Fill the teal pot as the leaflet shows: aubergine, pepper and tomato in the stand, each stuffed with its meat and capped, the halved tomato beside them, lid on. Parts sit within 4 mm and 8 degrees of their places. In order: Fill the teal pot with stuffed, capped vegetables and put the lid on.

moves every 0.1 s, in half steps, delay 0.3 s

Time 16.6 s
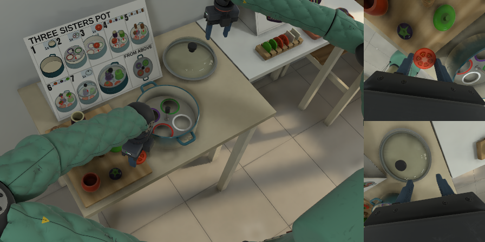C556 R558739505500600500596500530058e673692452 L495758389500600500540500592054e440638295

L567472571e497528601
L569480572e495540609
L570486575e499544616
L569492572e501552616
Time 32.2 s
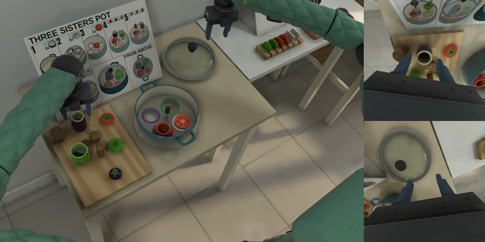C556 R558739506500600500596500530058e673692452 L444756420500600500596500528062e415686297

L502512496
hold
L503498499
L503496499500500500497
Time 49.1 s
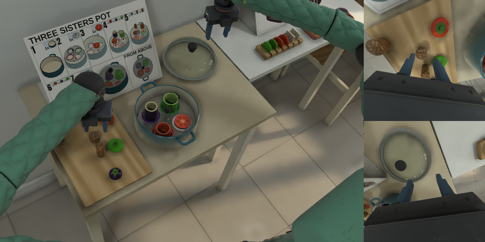C556 R558739506500600500596500530058e673692452 L458760411500600500600500503047e414688293

hold
hold
L503506499
L501516498
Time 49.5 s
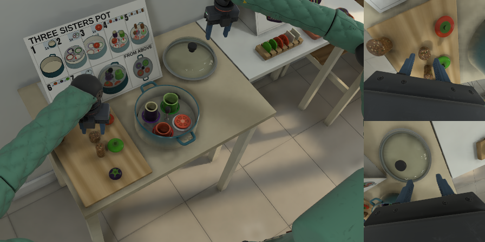C556 R558739506500600500596500530058e673692452 L457761410500600500600500503047e414689292

L501524498
L503524499500500500497
L503518499e497512516
L503510499e498508514
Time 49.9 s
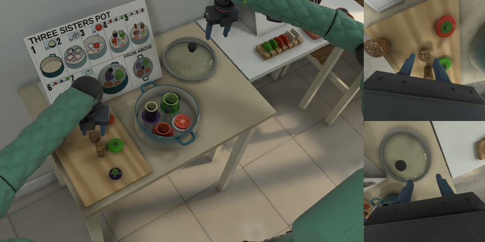C556 R558739506500600500596500530058e673692452 L457764410500600500600500503047e413690292

hold
L503496499502500501497
hold
L501496498500500500497
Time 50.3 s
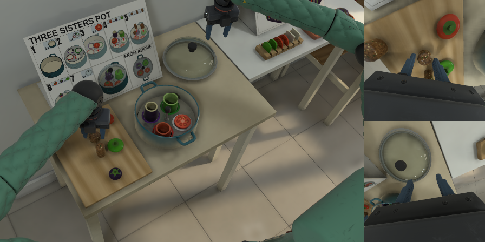C556 R558739506500600500596500530058e673692452 L457768410500600499600500503044e413692293

hold
L503498499500500500497
hold
L503496499500500500497
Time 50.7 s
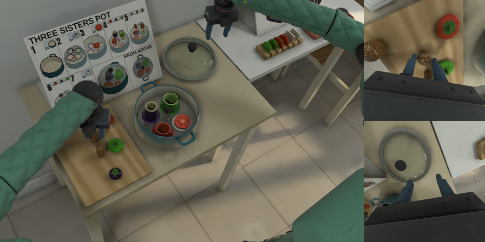C556 R558739506500600500596500530058e673692452 L457768410500600500600500503038e413692293

hold
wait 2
L505476498
L512454499
L531430503
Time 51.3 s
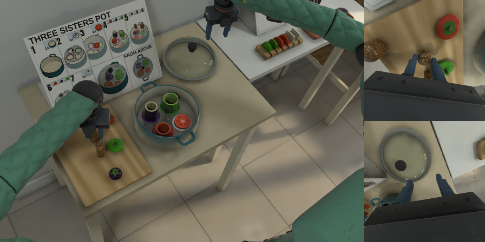C556 R558739506500600500596500530058e673692452 L457768410500600500600500503034e413692293

L556420507
L580430512e519448550
L598450515e522450564
L606470517e525450572
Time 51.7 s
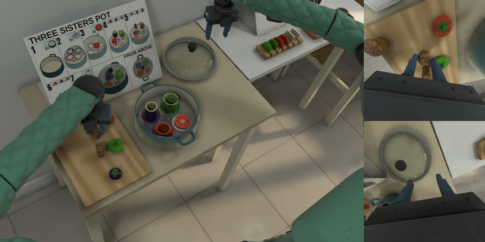C556 R558739506500600500596500530058e673692452 L460760410500600500600500503034e414688293

L611482516e530448579
L612490515e533452583
L614492515e538454587
L604498513e538462582
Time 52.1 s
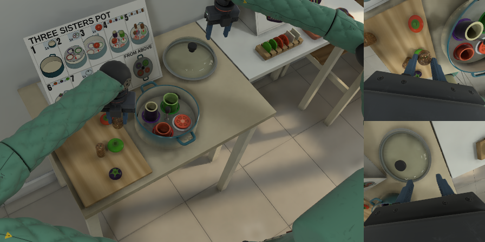C556 R558739506500600500596500530058e673692452 L479749414500600500600500503034e419677304

L587500512
L564502509
L546504505
L528506501
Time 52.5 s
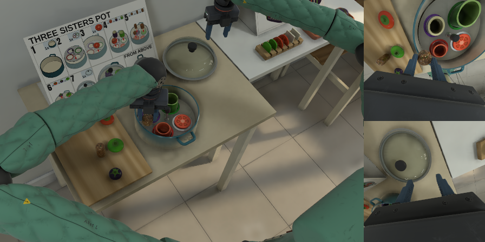C556 R558739506500600500595500530058e673692452 L502748417499600500600501503034e426666320

L515504500
L506502501
hold
hold
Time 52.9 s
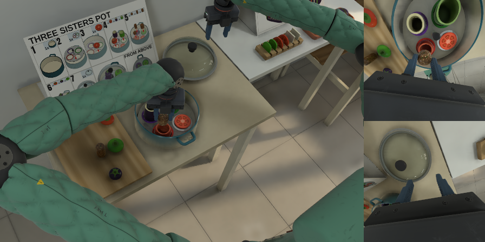C556 R558739506500600500595500530058e673692452 L513749419500600500600500503034e431662327

hold
L503512499
L503528499
L503542499e495526526
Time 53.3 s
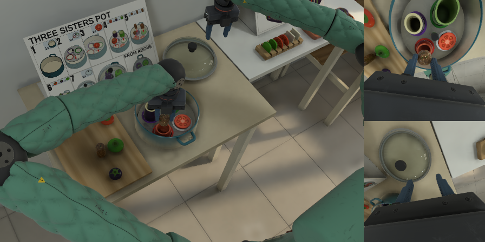C556 R558739506500600500596500530058e673692452 L513750419500600500600500503034e431662328

L501544498
L502538496
L503524497
L503516497
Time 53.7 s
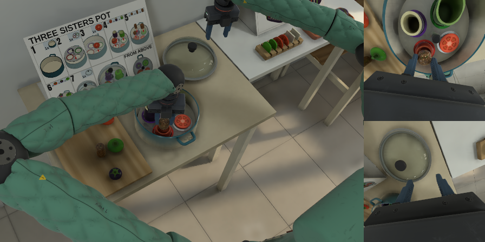C556 R558739506500600500596500530058e673692452 L513757419500600500600500503034e431664330

L503512499
L503506499
hold
hold
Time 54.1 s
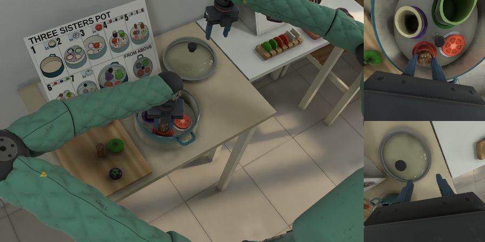C556 R558739506500600500596500530058e673692452 L513763419500600500600500503034e431666332

hold
L503496499500500500509
hold
hold
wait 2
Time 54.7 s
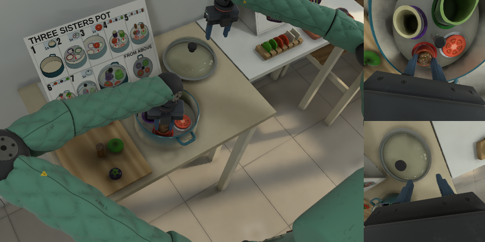C556 R558739506500600500596500530058e673692452 L513764419500600500600500503034e431667333

hold
L499478497
L492458494
L473442486e485502465
L450442474500500500496e473514442
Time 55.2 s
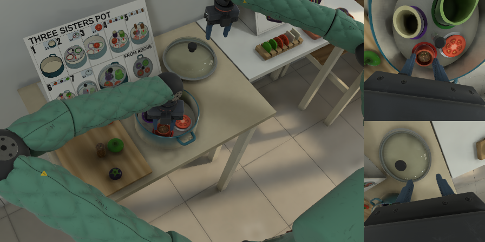C556 R558739506500600500596500530058e673692452 L513764419500600500600500503043e431667333

L429456464e464528427
L412476457e460540417
L405490453e459550414
L407494454e464556418
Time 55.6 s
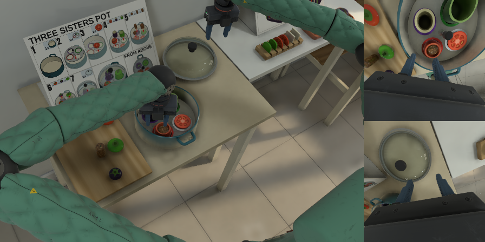C556 R558739505500600500595500530058e673692452 L505753415500600500600500503039e427667323

L407496454e468560420
L407500454e473562422
L418502459e479556434
L432504466
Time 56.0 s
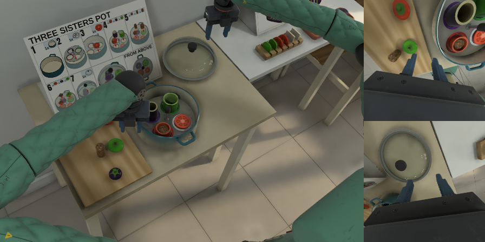C556 R558739506500600500596500530058e673692452 L485751406501600500600499503039e418677302

L450506475
L467508485
L483508490
L492506494
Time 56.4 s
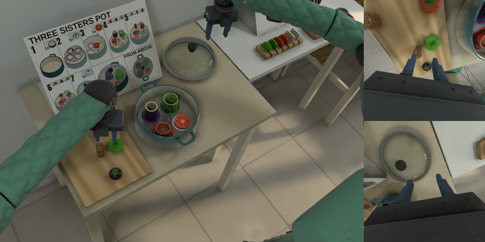C556 R558739506500600500596500530058e673692452 L468752398501600500600499503039e413691285

hold
hold
hold
hold
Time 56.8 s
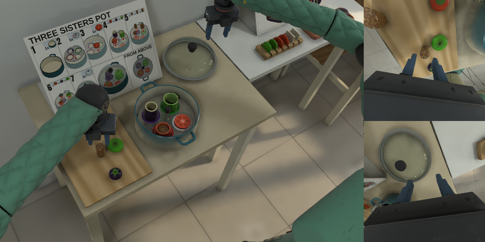C556 R558739506500600500596500530058e673692452 L464754396500600500600500503039e412695281

L503506497
L503518497502500501500
L503524499
L503526499500500500497
L503520499
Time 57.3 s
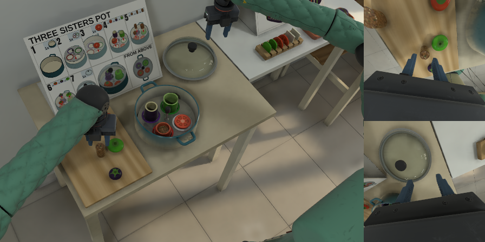C556 R558739506500600500596500530058e673692452 L464755396500600500600500503039e412695281

L503510499
L503500499500500500497
hold
L503496499502500501497
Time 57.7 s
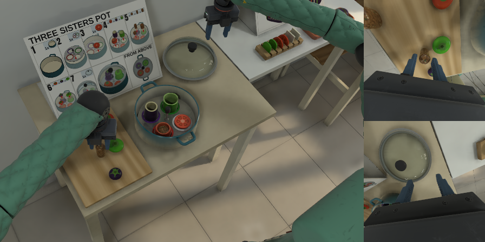C556 R558739506500600500596500530058e673692452 L464761396500600500600500503036e412696281

hold
L502498496500500500497
hold
L503496499500500500497
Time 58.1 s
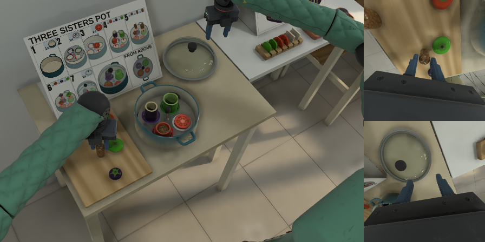C556 R558739506500600500596500530058e673692452 L464761396500600501600500503031e412696281

hold
hold
hold
L504476500
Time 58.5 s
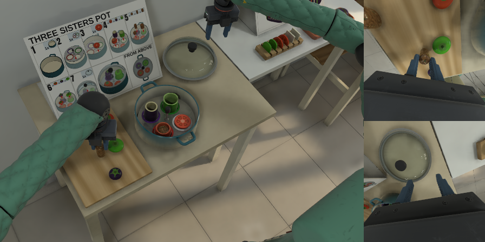C556 R558739506500600500596500530058e673692452 L464761396500600500600500503027e412696281

L508454506e504478519
L525436522e509458543
L543430541e516432566
L561438560e526418590
L572454569e533418604
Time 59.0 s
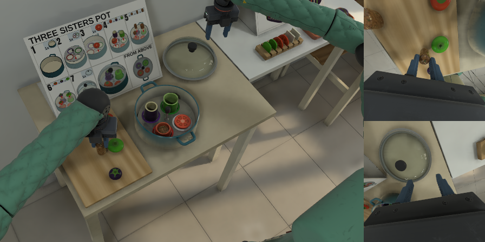C556 R558739506500600500596500530058e673692452 L464757397500600501600500503027e412695281

L575468573e537426608
L575470573e541434610
L575474573e544444609
L577478573e549450611
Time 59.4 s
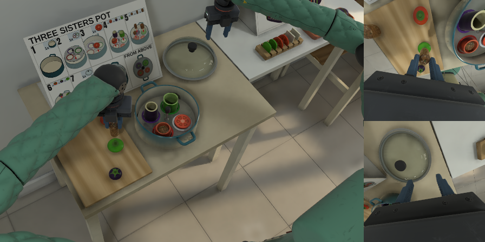C556 R558740506500600500596500530058e673692452 L476745409500600500600500503027e417679297

L569486566e546464599
L558492556e539476585
L543502541e529488568
L530508526e520498553
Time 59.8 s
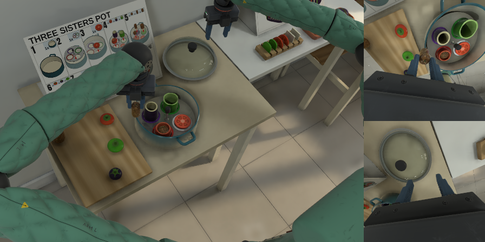C556 R558739506500600500595500530058e673692452 L492740425500600500600500503027e427665318

L514510513
L507508505
hold
hold
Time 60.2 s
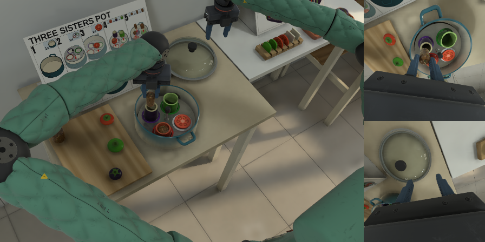C556 R558739506500600500596500530058e673692452 L502741434500600500600500503027e433661330

hold
L503512499
L503530499
L503544499
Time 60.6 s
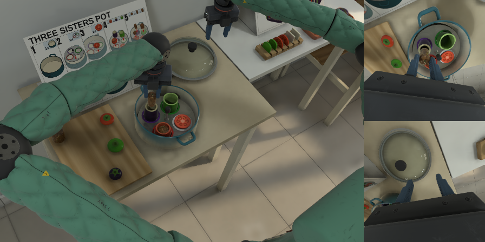C556 R558739506500600500596500530058e673691452 L502742435500600500600500503027e433661332

L503548499
L503542497
L503530497e500522524
L503518497e500518520
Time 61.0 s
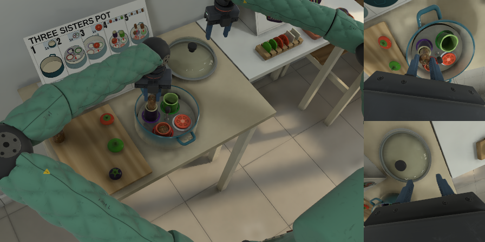C556 R558739506500600500596500530058e673692452 L502748436500600500600500503027e433663333

L501512498e503514519
Le503508517
hold
L503496499
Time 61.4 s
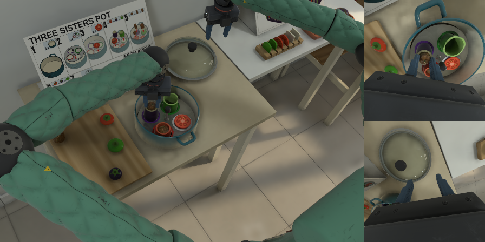C556 R558739506500600500596500530058e673692452 L502756435500600500600500503027e432666335

hold
L503498499499500502508
hold
L503496499500500500500
hold
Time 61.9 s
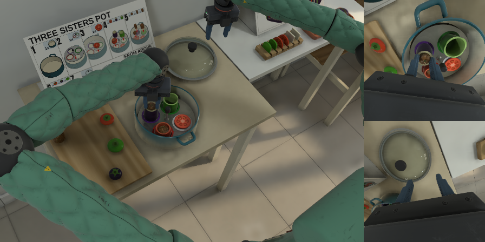C556 R558739506500600500596500530058e673692452 L502757435500600500600500503027e432666336

hold
hold
L501482498
L497468497
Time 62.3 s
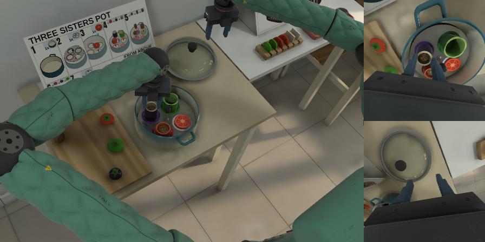C556 R558739506500600500596500530058e673692452 L502757435500600500600500503035e432666336

L477462488
L452466479500498500517e480514467
L423476470e467528450
L406488465500496500500e463534440
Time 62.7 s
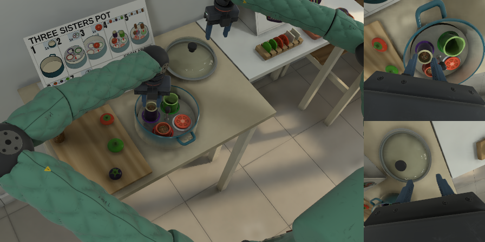C556 R558739506500600500596500530058e673692452 L502754435500600500600500503035e432665334

L397494461e464538434
L399498462499496502500e468542440
L401498462e471542441
L399502462499496502500e473544442
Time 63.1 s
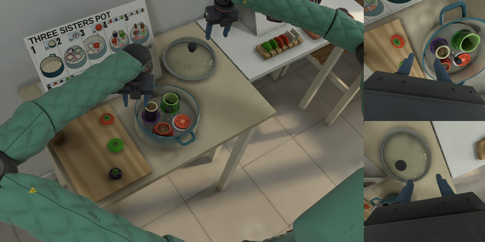C556 R558739505500600500595500530058e673691452 L487749430500600500600500504052e425669321

L399502462e476544446
L397504461499496502500e479544449
L397506461499496502500
L404506464
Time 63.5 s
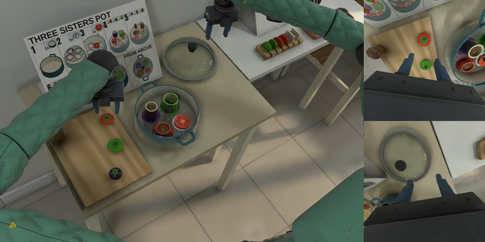C556 R558739506500600500596500530058e673692452 L465750422500600500600500507052e418678305

L416508467500498500500
L427510472499496502500
L446508478
L463508486e495518496
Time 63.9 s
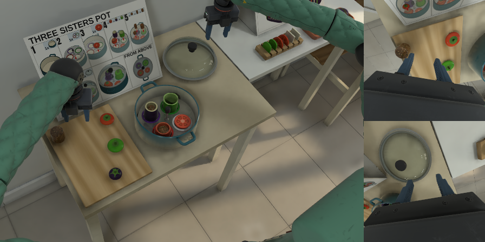C556 R558739506500600500596500530058e673692452 L442752414500600500600500509052e414688290

L482508492
L493506495
L499500497
hold
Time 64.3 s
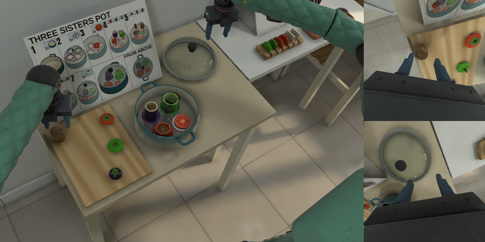C556 R558739506500600500596500530058e673692452 L429755410500600500599500511052e412694284

hold
L502506496
L502516496501500498500
L503524497
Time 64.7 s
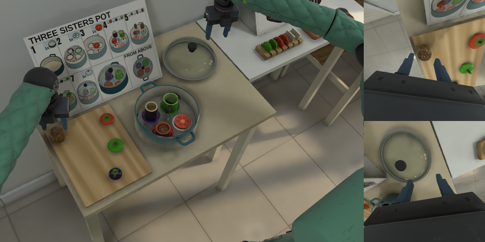C556 R558739506500600500596500530058e673692452 L428756409499600500599501511052e412695283

L503524499500500500497
L503518499
L503508497500500500497
L503502497
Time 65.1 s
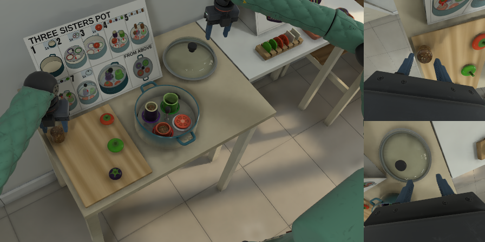C556 R558739506500600500596500530058e673692452 L428761409500600500599500511052e412697283

hold
hold
L503496499502500501497
hold
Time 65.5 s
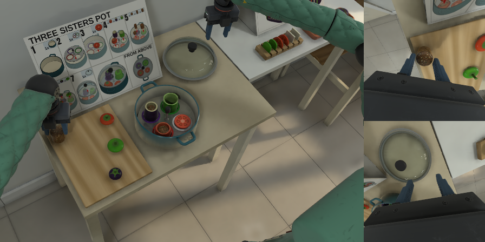C556 R558739506500600500596500530058e673692452 L428763409500600500599500511046e412697283

L503496499500500500497
hold
L501496498500500500497
hold
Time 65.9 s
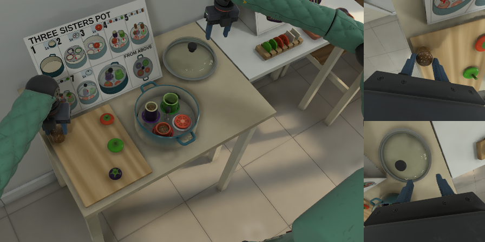C556 R558739506500600500596500530058e673692452 L428763409500600500599500511041e412697283

hold
hold
L506478501
L512456503
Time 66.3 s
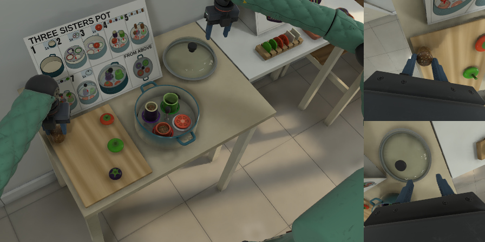C556 R558739506500600500596500530058e673692452 L428763409500600500599500511039e412697283

L533438510
L555432518e510458542
L575440529e512452556
L588456534e516448566
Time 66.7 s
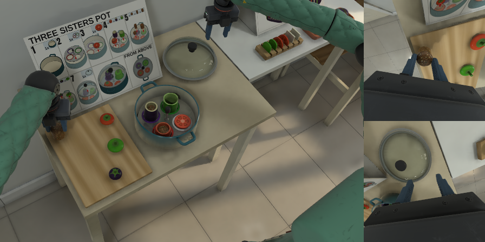C556 R558739506500600500596500530058e673692452 L430758410500600500599499511039e412696283

L595470538e520446574
L599482539e522448578
L597488537e523454580
L599490538e527456582
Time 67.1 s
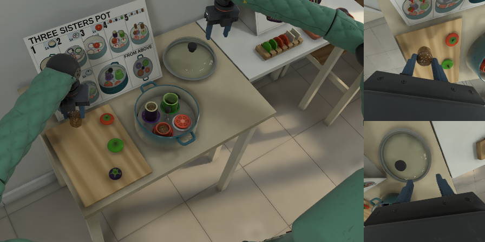C556 R558739506500600500596500530058e673692452 L446747416500600500599500511039e414686291

L601490538e532454586
L600490540e534458587
L600490540e537462589
L597492537e540466588
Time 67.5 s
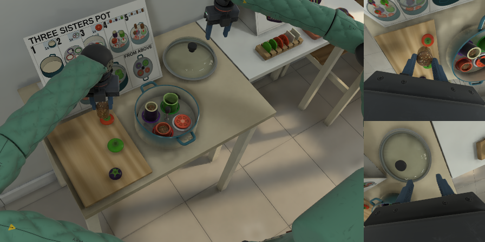C556 R558739506500600500596500530058e673692452 L466745425500600500599500511039e419676305

L597492537500498500500e542468589
L599492539e545470590
L599492539e550474590
L596494536e550478585
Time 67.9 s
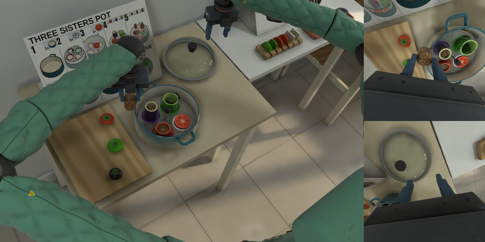C556 R558739506500600500596500530058e673692452 L487744433500600500599500511039e427667321

L585496531e547484578
L573498528e542490569
L553500519
L536502512
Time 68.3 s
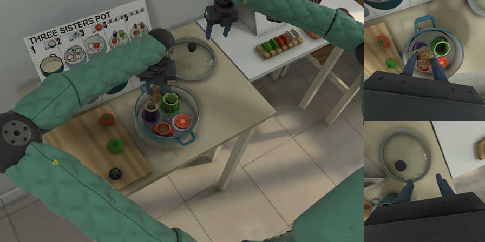C556 R558739506500600500596500530058e673692452 L508744442500600500599500512039e437659338

L523502508
L514502504
hold
hold
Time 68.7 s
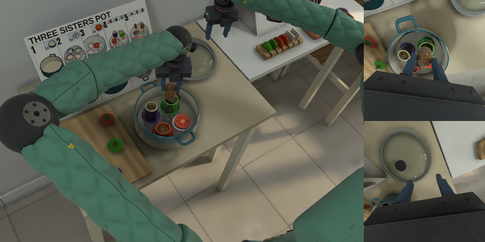C556 R558739506500600500595500530058e673692452 L518744446500600500599500512039e444656347

hold
L503512499
L502530501
L502544501
L503546499
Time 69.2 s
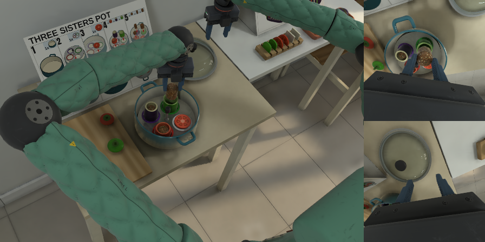C556 R558739506500600500596500530058e673691452 L519745446500600500599500512039e445656348

L502538496e498526523
L502526496e497526521
L503516497
L503512499
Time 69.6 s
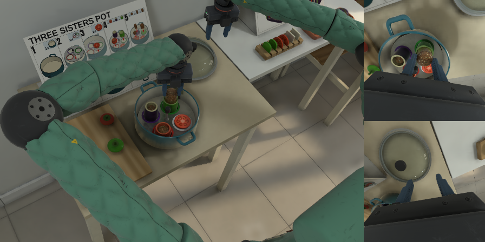C556 R558739506500600500596500530058e673692452 L519754446500600500599500512039e445659351

hold
hold
hold
L503496497502500501509
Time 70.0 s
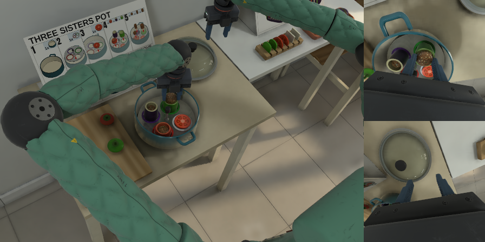C556 R558739506500600500596500530058e673692452 L519759446500600500599500512039e444661353

hold
L503496499500500500500
hold
hold
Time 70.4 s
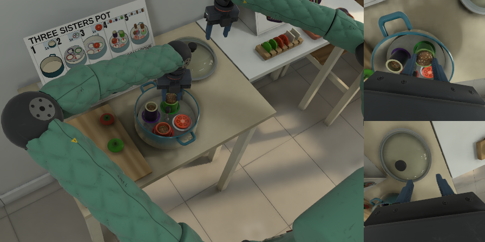C556 R558739506500600500596500530058e673692452 L519759446500600501599500512039e444661353

L501498498
hold
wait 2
L501480498
L497464497
